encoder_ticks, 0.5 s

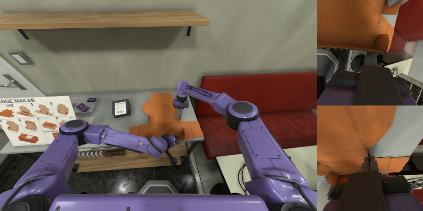R joints 87 17 70 52 -33 -105 56, 567 -143 41, -34 3 -94, 13 -99 -8, 6. L joints 69 25 77 122 -140 -66 148, 379 -99 50, 44 -55 -71, 9 -76 64, 0. Torso joints 809. Base. Camera 128 1 662, 65 0 -76, 0 -100 0
3035,2238,2841,2635,1668,849,2689,6,2828,2334,2923,3430,459,1293,3733,0,809,0,0,2048

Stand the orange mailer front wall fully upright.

3146,2458,2775,3143,1126,1251,2929,0,2842,2339,2926,3404,470,1329,3704,0,810,0,0,2048
